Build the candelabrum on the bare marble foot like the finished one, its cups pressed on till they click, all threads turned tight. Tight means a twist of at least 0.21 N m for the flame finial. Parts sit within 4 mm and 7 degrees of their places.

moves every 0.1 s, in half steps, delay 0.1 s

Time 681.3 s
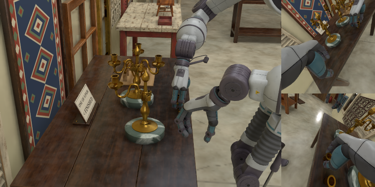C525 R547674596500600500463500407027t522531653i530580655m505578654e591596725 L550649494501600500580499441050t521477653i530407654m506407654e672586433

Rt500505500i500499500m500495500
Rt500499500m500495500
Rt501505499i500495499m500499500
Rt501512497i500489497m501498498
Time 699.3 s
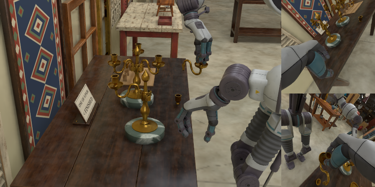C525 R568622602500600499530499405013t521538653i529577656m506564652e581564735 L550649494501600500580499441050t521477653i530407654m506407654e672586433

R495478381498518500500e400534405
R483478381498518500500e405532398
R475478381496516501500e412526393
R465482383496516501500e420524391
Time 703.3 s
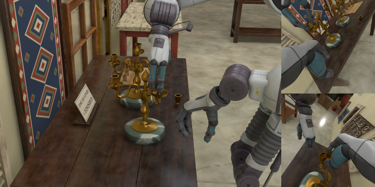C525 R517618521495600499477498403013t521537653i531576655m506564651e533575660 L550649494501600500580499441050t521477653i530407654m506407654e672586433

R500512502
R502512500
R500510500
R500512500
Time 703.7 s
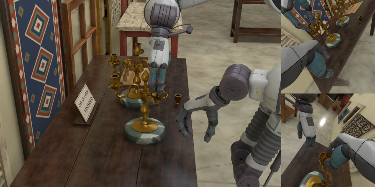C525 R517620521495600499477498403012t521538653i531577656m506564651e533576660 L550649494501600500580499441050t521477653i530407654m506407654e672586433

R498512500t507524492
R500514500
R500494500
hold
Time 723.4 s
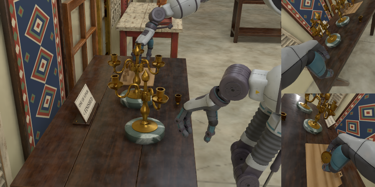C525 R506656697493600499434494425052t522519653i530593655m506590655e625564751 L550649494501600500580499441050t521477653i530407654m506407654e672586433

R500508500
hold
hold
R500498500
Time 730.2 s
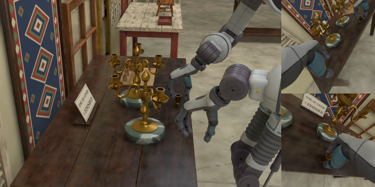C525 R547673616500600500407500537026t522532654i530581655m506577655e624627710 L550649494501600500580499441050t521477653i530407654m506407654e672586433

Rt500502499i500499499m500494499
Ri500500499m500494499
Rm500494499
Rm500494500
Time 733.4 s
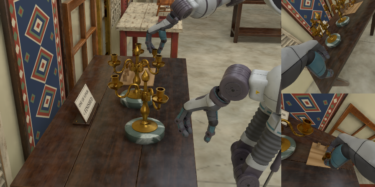C525 R519637684496600500407497537013t522539653i530579655m506565654e636574749 L550649494501600500580499441050t521477653i530407654m506407654e672586433

R460540599500500502500
R464542588e507482507
R473536562
R483526540
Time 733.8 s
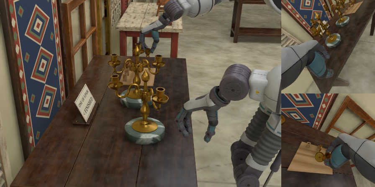C525 R512644703496600499407496537013t522539653i530579655m506565654e638570751 L550649494501600500580499441050t521477653i530407654m506407654e672586433

R495514517
Rt502518495m500499500
R502500500500500502500t502513496i500487496m500501500
Rt502515496i500486496m500499500
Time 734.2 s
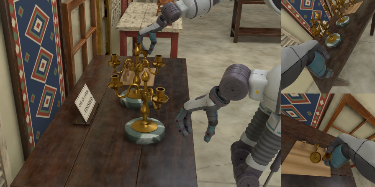C525 R510647707495600500407496537013t522539653i530579655m506565654e638570751 L550649494501600500580499441050t521477653i530407654m506407654e672586433

Rt502518495i500484495m500499499
Rt502520494i499483494m500498499
hold
R497500493t503519494
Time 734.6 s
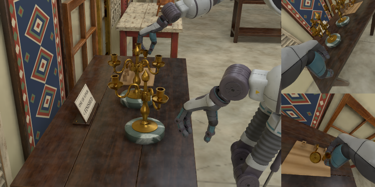C525 R510647707494600500407495537013t521539653i531579655m506565654e638570751 L550649494501600500580499441050t521477653i530407654m506407654e672586433

R492502479502500502500
R487506466
R483512456505500503500
R485512462
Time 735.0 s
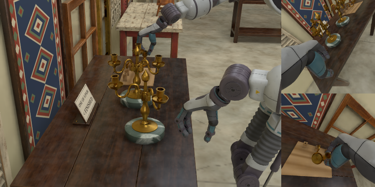C525 R509648702494600501407494537013t521539653i530579655m505565654e635576749 L550649494501600500580499441050t521477653i530407654m506407654e672586433

R491516475
R496510491
hold
hold
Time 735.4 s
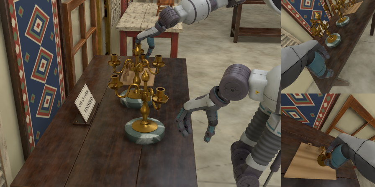C525 R507650698493600502407493537013t521539653i530579655m505565654e633580747 L550649494501600500580499441050t521477653i530407654m506407654e672586433

hold
R500502500
R502502500
R502504500498500498500
R502506500
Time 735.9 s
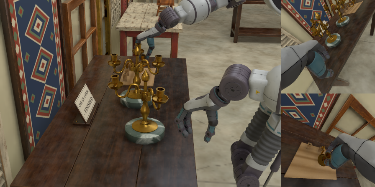C525 R507651698493600502407493537013t521539653i530579655m505565654e634580747 L550649494501600500580499441050t521477653i530407654m506407654e672586433

R500510500
R500512500
R500512500
R500512500
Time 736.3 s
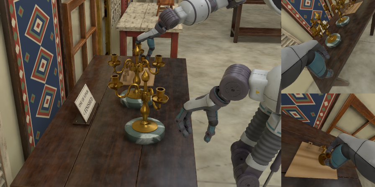C525 R507652698494600501407494537013t521539653i530579655m505565654e633581747 L550649494501600500580499441050t521477653i530407654m506407654e672586433

R500508498t504519494
hold
hold
R500502500
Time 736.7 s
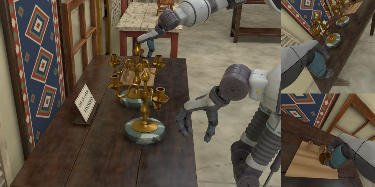C525 R507654698494600501407494537013t521539653i530579655m505565653e633581746 L550649494501600500580499441050t521477653i530407654m506407654e672586433

hold
Rt505524492i499480493
R500504500t506534486i499473489m501495497
R500506500t506535486i499472489m501494498
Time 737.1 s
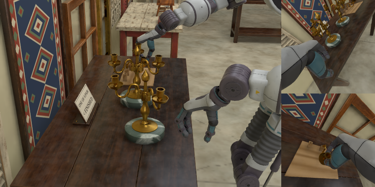C525 R507654698493600501407494537012t521539653i530579655m505565653e634581746 L550649494501600500580499441050t521477653i530407654m506407654e672586433

R500512500t506536485i499471488m501493497
R500516500m500494498
R500520498
R500524498
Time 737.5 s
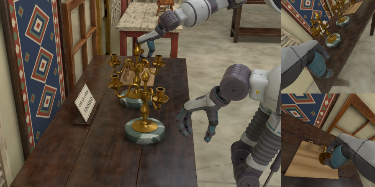C525 R507655698493600501407493537010t521540653i531579655m506563653e634582746 L550649494501600500580499441050t521477653i530407654m506407654e672586433

R500528500t505536485i498474490m501491495
R500532500
R500534500
R502532500
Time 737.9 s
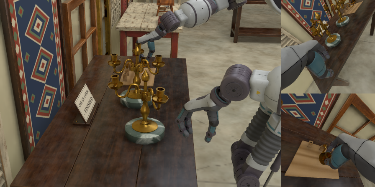C525 R507656698492600501407493537009t520541652i530579654m506561652e634582746 L550649494501600500580499441050t521477653i530407654m506407654e672586433

hold
R500526500
hold
hold
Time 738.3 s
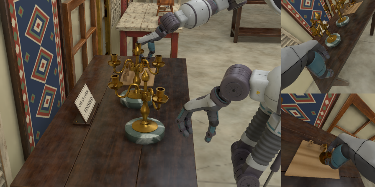C525 R508657698492600501407493537007t519542652i529580655m506558650e634583746 L550649494501600500580499441050t521477653i530407654m506407654e672586433

hold
R502528500
R502530500
R502534500
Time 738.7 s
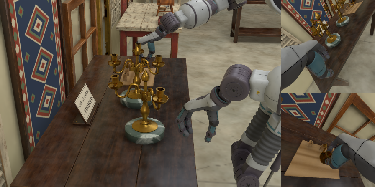C525 R507657698492600501407492537006t518543651i529581655m506558650e634583746 L550649494501600500580499441050t521477653i530407654m506407654e672586433

R502538498
R502538498
R502540498
R502540498499500496500
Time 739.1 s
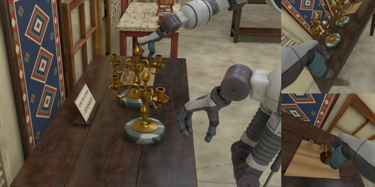C525 R508657698491600501407491537006t518543651i529581655m506557649e634583745 L550649494501600500580499441050t521477653i530407654m506407654e672586433

hold
R498532498
hold
hold
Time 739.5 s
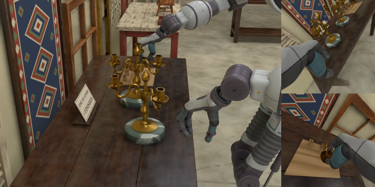C525 R508658698492600502408492537003t518545651i529582655m506555649e635584745 L550649494501600500580499441050t521477653i530407654m506407654e672586433

R494502499t505522492i500479494m500499500e492494502
R492478500t502507498i500494499m500499500e491484506
R492474500t500499500i500499500m500500499
Ri500500499m500501500
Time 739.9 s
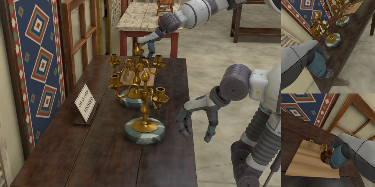C525 R507656698493600501407493537006t518543651i529584656m506556649e633582746 L549649495501600500580499441050t521477653i530407654m506407654e672586433

Rt500500499i500500499
Rt500500499i500500499m500502500
Rt500498500i499502500m500504500
Rt501493501i500506500m499513502
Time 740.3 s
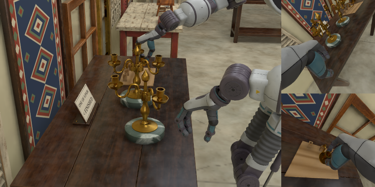C525 R507654698493600501407493537010t518540651i529585655m506558649e633581746 L550648494501600500580499441050t521477653i530407654m506407654e672586433

Rt503488502i500508500m499521504
Rt504487502i501504500m500525504
Rt502494501i501500500m500516503
Rt501500501i501498500
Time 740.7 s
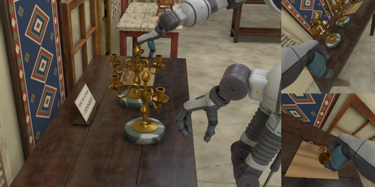C525 R507655698493600501407493537039t521528653i529591655m506583653e633581746 L550649494501600500580499441050t521477653i530407654m506407654e672586433

Ri500497500m500502501
Rt500502500i500497499
Ri500497500
R500504500i500497500
hold
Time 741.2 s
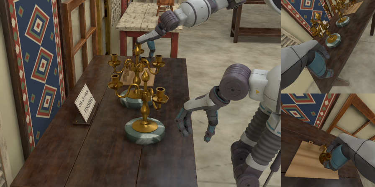C525 R507655698493600501407493537035t521531653i530588654m506585654e633581746 L550649494501600500580499441050t521477653i530407654m506407654e672586433

Ri500498500
hold
hold
R500502498502500498500t500503500i500496500m500497500
R499500496501500496500t500504500i500495500m500495500
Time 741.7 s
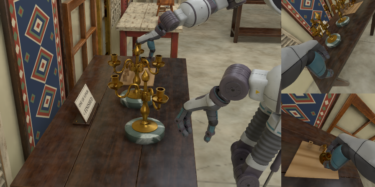C525 R507655698493600501407493537034t521531653i530585655m506585654e633581746 L550649494501600500580499441050t521477653i530407654m506407654e672586433

R497498494501500496500t500504500i500495500
R497498496501500496500t500504500i500494500m500495500
Rt500503500i500494500m500495500
Rt500499500i500499500m500495500
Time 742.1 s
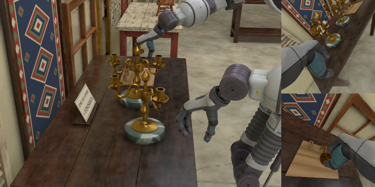C525 R507655697496600502407496537024t521535653i530579655m506579654e632582745 L550649494501600500580499441050t521477653i530407654m506407654e672586433

Rm500495500
Rm500495500
Rt500501500i500497499m501500500
Rt501510498i500491498m500498499
Rt502518495i500486496m500495497
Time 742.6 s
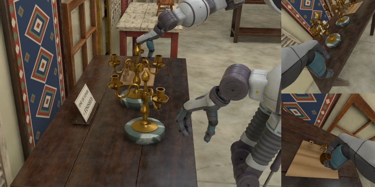C525 R507655697496600502407496537022t521534653i530579655m506574655e631583745 L550649494501600500580499441050t521477653i530407654m506407654e672586433

Rt502519495i500486496m500494497
hold
Ri499486495
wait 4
R500498500
hold
hold
hold
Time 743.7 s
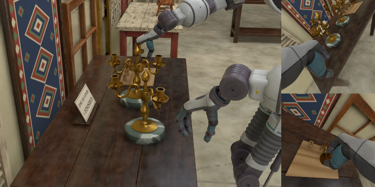C525 R507655697496600502407496537018t521537653i530578655m506573654e631583745 L550649494501600500580499441050t521477653i530407654m506407654e672586433

R500496500
R498494500
R498492500500500502500t502519494i499485495
R498490500t502521493i499483494m501494498
R500490500t503524493i499481494
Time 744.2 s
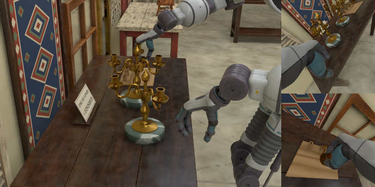C525 R506654697496600502407495537018t521537653i530578655m506573654e631582745 L550649494501600500580499441050t521477653i530407654m506407654e672586433

R500488500t503525492i500480493m501493497
R500488500
R500486500t503524492
R500486500
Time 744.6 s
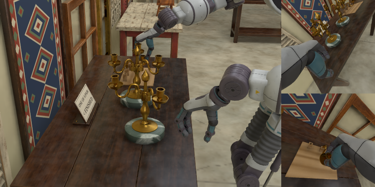C525 R506651697496600502407495537017t521538653i531578655m506573654e631581746 L550649494501600500580499441050t521477653i530407654m506407654e672586433

R500486500
R500488500
hold
hold
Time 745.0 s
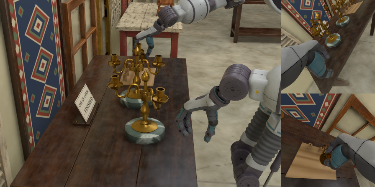C525 R506649697496600502407495537017t521538653i531578655m506573654e631581746 L550649494501600500580499441050t521477653i530407654m506407654e672586433

hold
R500494500
R500480498
R497446493500494500500
R491412483500488500500
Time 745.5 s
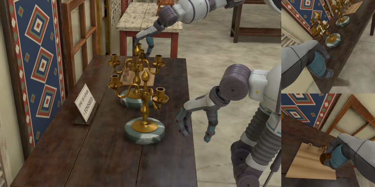C525 R506648697496600502407495537017t521538653i531578655m506573654e631580746 L550649494501600500580499441050t521477653i530407654m506407654e672586433

R480390471500482500500
R476390458498480500500e466476504
R471394445498478500500e455486499
R469398437500478500500e446496492
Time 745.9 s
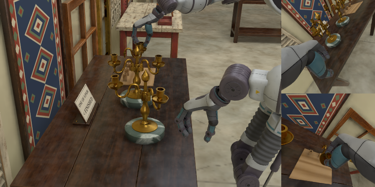C525 R503629691495600502404495527017t521538653i531578655m506573654e628575748 L550649494501600500580499441050t521477653i530407654m506407654e672586433

R470402428500478500500e436506486
R473406422500480500500e429510481
R476412417498480500500
R477414411498478500500t504524492m500493498
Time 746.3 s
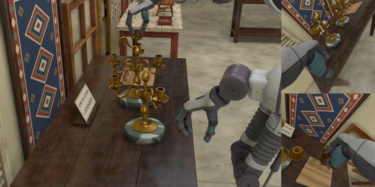C525 R498610678495600501401495512017t521538653i531578655m506573654e616576746 L550649494501600500580499441050t521477653i530407654m506407654e672586433

R482424406500478498500
R487430399500478500500
R494438393500480500500
R499446390500480500500
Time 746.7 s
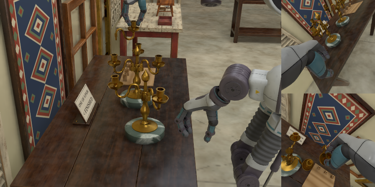C525 R494594659496600500400496497017t522538653i531578655m506572654e599578739 L550649494501600500580499441050t521477653i530407654m506407654e672586433

R509456386500478500500e418504453
R514466385498478500500e423504452
R524478383498478500500e429510449
R530490382498478498500e434516443
